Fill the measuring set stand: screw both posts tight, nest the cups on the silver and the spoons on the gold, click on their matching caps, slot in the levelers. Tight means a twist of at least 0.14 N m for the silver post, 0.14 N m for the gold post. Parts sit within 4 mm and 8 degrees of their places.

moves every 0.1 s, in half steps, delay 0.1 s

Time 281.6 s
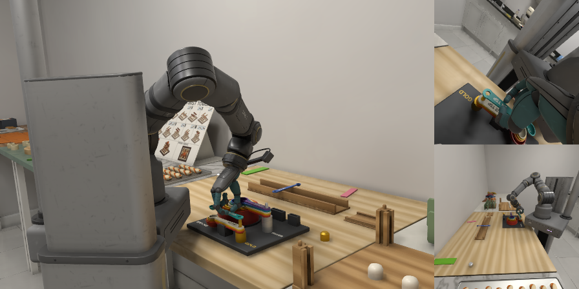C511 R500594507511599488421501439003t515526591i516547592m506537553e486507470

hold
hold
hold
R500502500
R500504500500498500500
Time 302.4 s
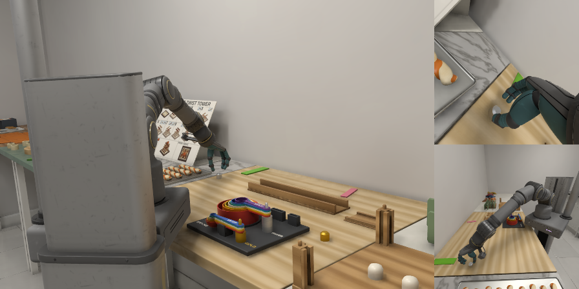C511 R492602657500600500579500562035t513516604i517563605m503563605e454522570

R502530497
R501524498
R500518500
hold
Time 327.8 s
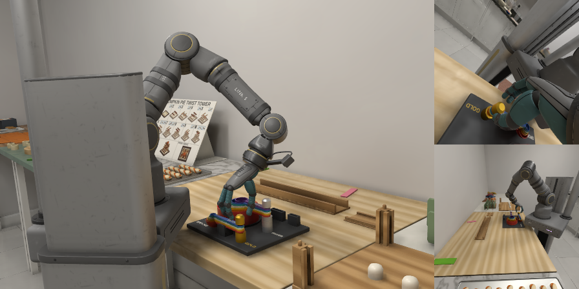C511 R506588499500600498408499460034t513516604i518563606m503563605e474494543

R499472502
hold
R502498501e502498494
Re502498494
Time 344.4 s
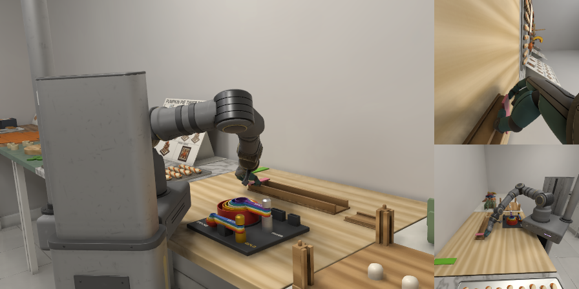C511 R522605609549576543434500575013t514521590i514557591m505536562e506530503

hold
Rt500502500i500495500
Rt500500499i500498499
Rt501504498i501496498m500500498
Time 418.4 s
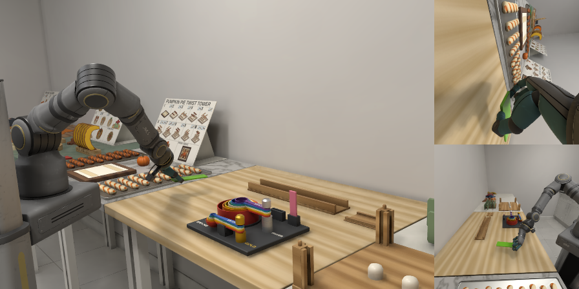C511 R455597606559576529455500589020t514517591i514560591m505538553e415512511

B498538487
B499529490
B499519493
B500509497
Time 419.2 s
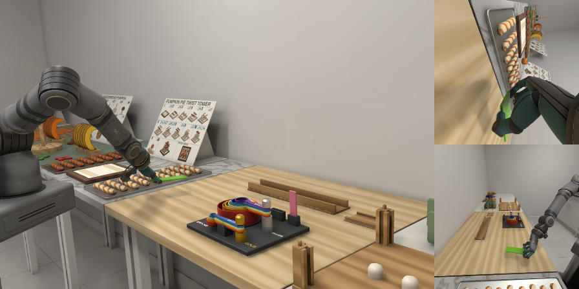C511 R443597607559576527459500591020t514517591i514560591m505538553e402512514

hold
hold
R497478498
R502452494499504502500
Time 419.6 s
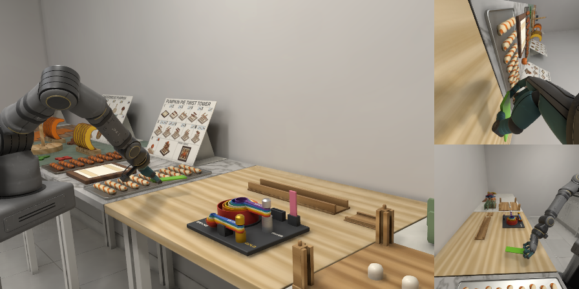C511 R443597607559576527459500591020t514517591i514560591m505538553e401511514

R511424489499508504500
R523408480497516508500
R544400463496530515500
R564402450494546521500
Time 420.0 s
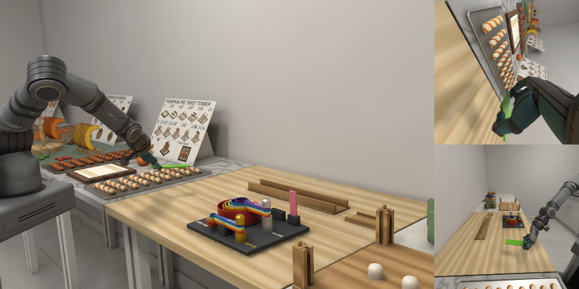C511 R447581603558579519468501595020t514517591i514560591m505538553e393503512

R575418442495558529500
R579438440497564533500
R576454440502566534500
R574464441504568534500
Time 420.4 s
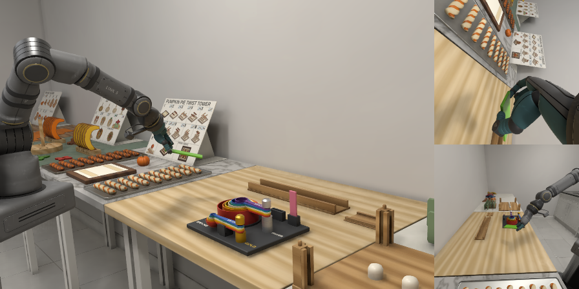C511 R462569592543590497506500600020t514517591i514560591m505538553e388494518

R571474441507568533500t502511496i501489497
R570480443511568531500
R567486443514568531500
R566488445518568529500
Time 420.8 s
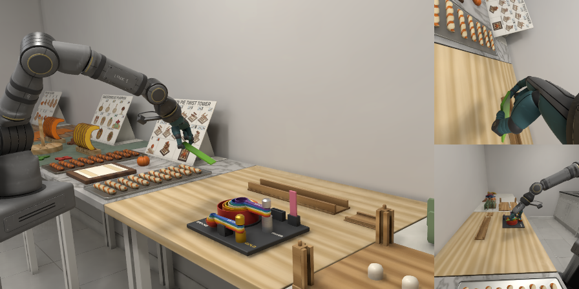C511 R475565582519598490548500588020t515517591i514560592m505538553e389491525

R563492445522568527500
R560494445524568524500
R558496444527568521500
R558498444529568518500
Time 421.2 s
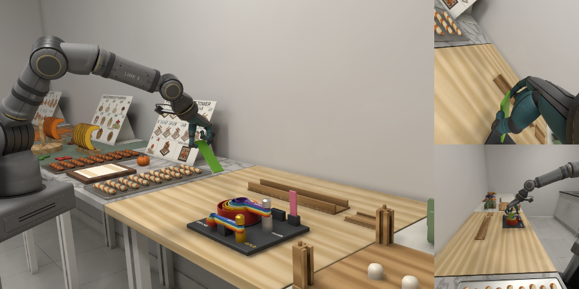C511 R486564572499600501581500559020t515517591i514561592m505538553e394494528

R560500442532568514500
R558500441533568510500
R557502443534566508500
R555502442535566504500
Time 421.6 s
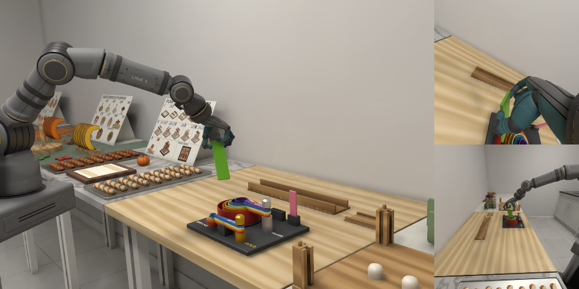C511 R498564563496597523598500520020t515517591i514561592m505538553e398498529

R556502440536568500500
R556500440535568497500
R558502441535568491500
R559502440534568488500
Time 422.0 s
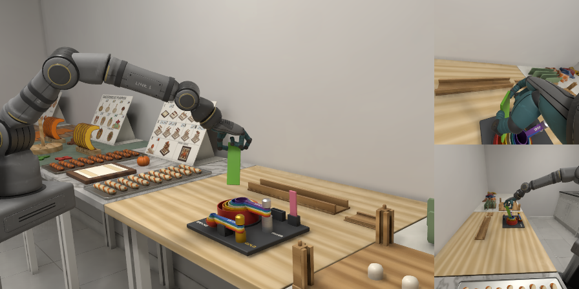C511 R510564553510589544597500477020t515517591i514561592m505538553e401501530

R562506436532568484500
R566510435530568480500t499511497i502488496
R566520435526564480500
R565526439522558479500
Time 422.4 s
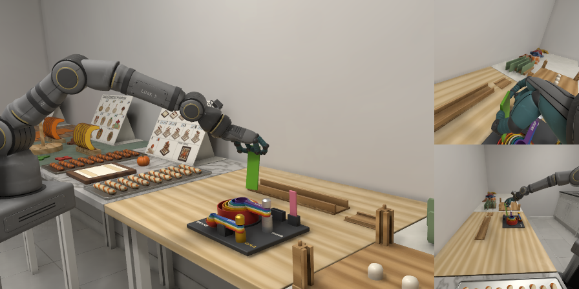C511 R524566541539577550579500438020t514517591i514561592m505538553e407506535

R552534449516544482500
R538538464511532486500
R520538477505518491500
R509534489501510496500
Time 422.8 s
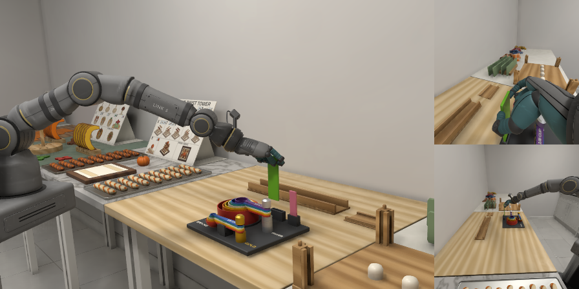C511 R533572534556569546563500422020t514517591i514561592m505538553e413516540

R501520493500504497500
R495510496
hold
hold
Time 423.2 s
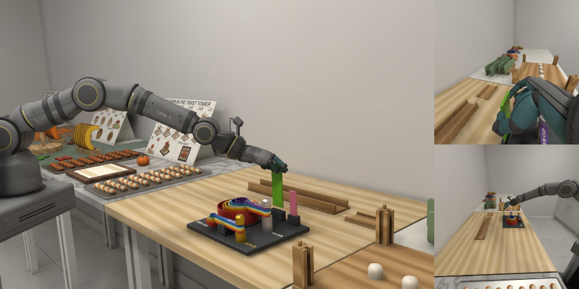C511 R534575533558568545562499421020t514517591i514561592m505538553e414518541

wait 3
R491498495
R489498494
R489498494
hold
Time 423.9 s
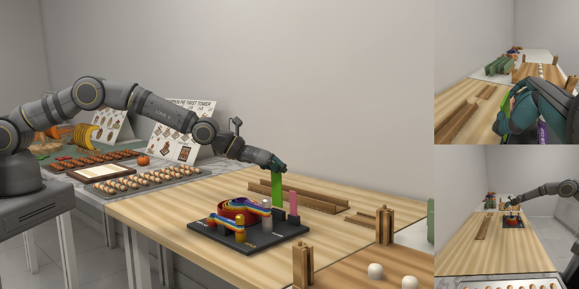C511 R533575533558568545562499421020t514517591i514561592m505538553e413517541

hold
R493500499498500499500
R487502510489502491500
R484504518479504484500
R484504518479504484500
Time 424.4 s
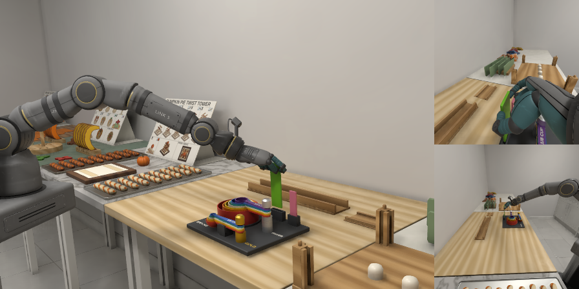C511 R532575534560568542561494421020t514517591i514561592m505538553e413516545

R487504510486502489500
R490506503
R492506497
R495504496503500502500
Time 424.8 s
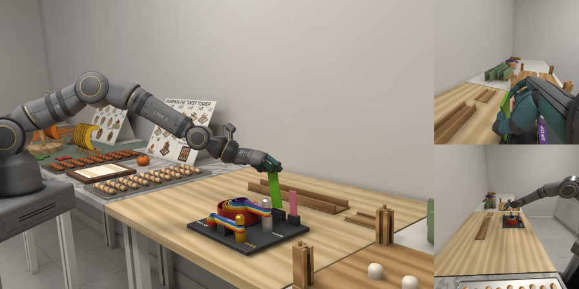C511 R531576536565568535560484421020t514517591i514561592m505538553e413516551

R498502493508500506500
R500502490513500510500
R504502485514500511500
R504504485513500510500
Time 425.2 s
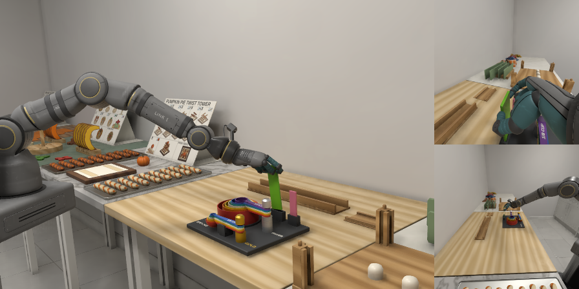C511 R532577535562568539560491421020t513517591i514561592m505538553e413517546

R503506487511500506500
R499508492
R496506495
R494504495
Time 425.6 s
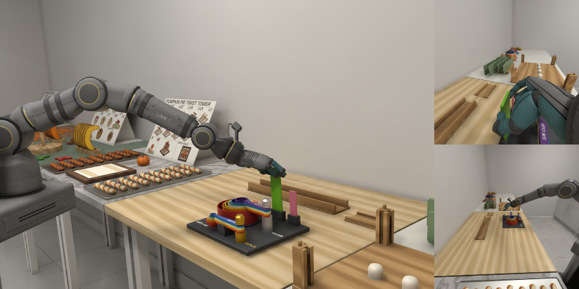C511 R533579533559568543560497420020t513517591i514561592m505538553e414519543

R494502498
hold
hold
hold
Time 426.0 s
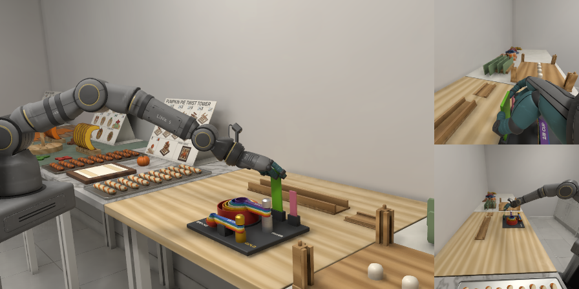C511 R533579533559568543560497420020t513517591i514561592m505538553e414519543

R494506498
R494512498
R494516498
R494514498
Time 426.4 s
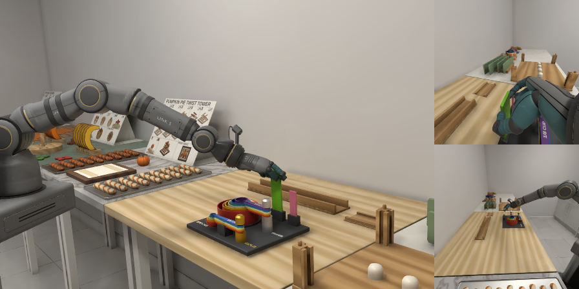C511 R533581533559569543560497420020t513517591i514561592m505538553e415520543

R494512498
R494510498
R494508498
R494506498t501508498i501491497
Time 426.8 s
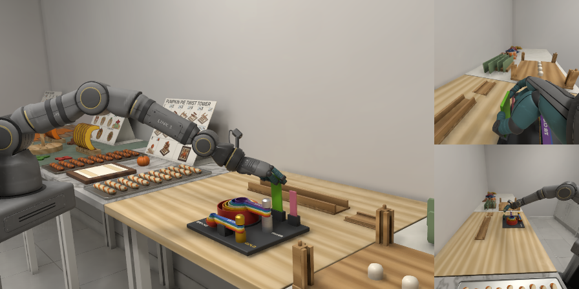C511 R533583533559568543560497420020t513517591i514561592m505538553e415521543

Rt500503499i500497499
Rt500499500i500501500
Rt500498500
Rt500498500i500502500
Rt500497500i500502500
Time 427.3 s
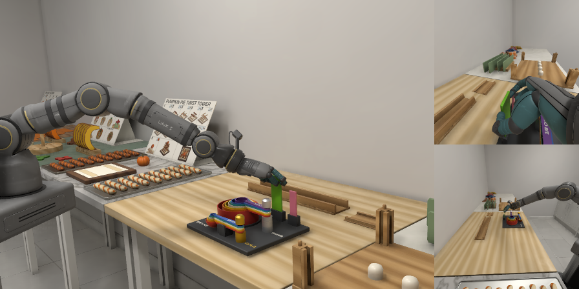C511 R533584533559568543560497420022t513515591i514562592m505538553e415522543

Rt497495500i499506500m500500501
Rt498495500i499506499m500499505
Rt499497500m500500505
Rt502499500m500500505
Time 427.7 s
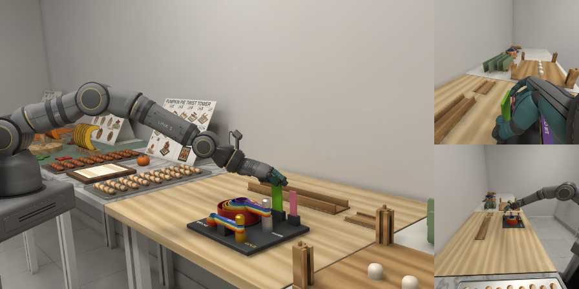C511 R533584533559568543560497420030t511510591i513569591m505537557e415522543

R492496497m500500505
R492490497
R491480495t500497502i500503504
R488468493t500492508i500509510m500500501
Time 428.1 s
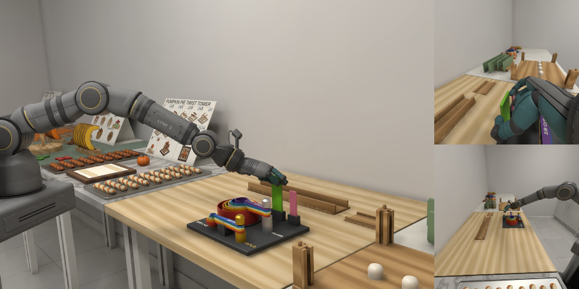C511 R533582533559568543560497420031t513509592i513570592m505537561e415520542

R486456492t500489512i500514513m500500501
R483444489t500484510i500512509
R484434488t502487505i501507503
R483428487t500493500i500504499
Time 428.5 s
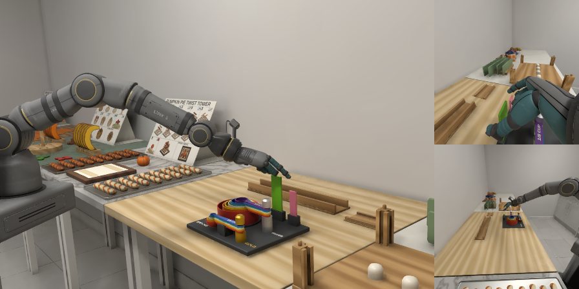C511 R531573532559568543560497420056t513493604i513586605m505537562e412513542

R483432487t499497499i500503499
R483438489
R486452492
R489468494
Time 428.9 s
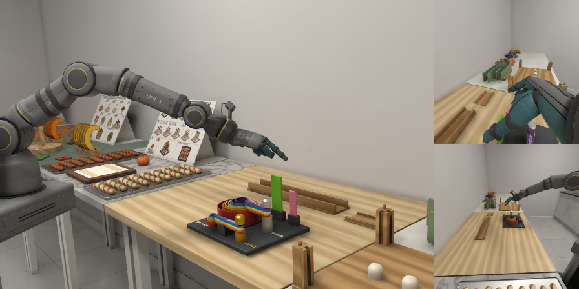C511 R529561530559568543560497420060t513490603i513589604m505537562e408507541

R492486497
hold
hold
hold
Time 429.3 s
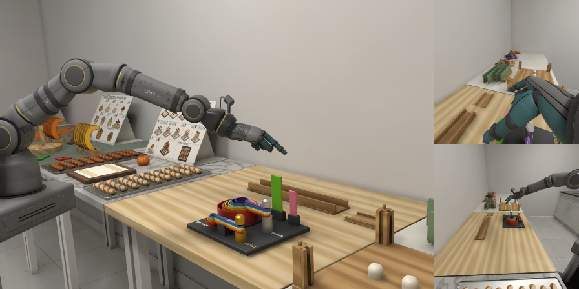C511 R529560530559568543560497420061t512490603i513589604m505537562e407506541

hold
hold
hold
hold
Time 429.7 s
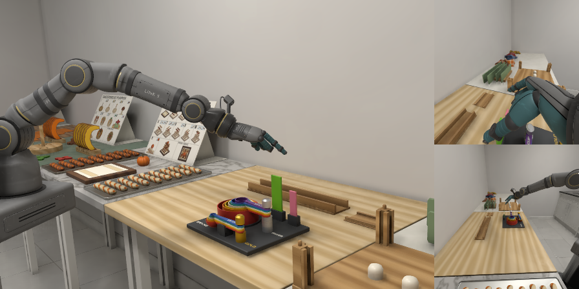C511 R529560530559568543560497420061t512490603i513589604m505537562e407506541

hold
hold
hold
hold
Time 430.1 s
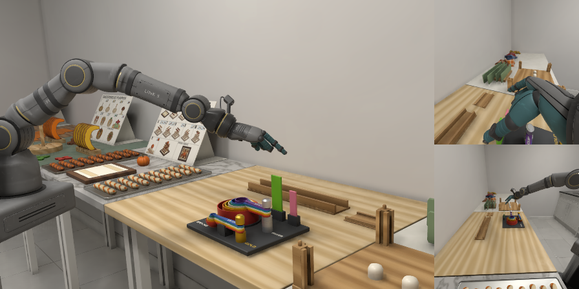C511 R529560530559568543560497420061t512490603i513589604m505537562e407506541

done
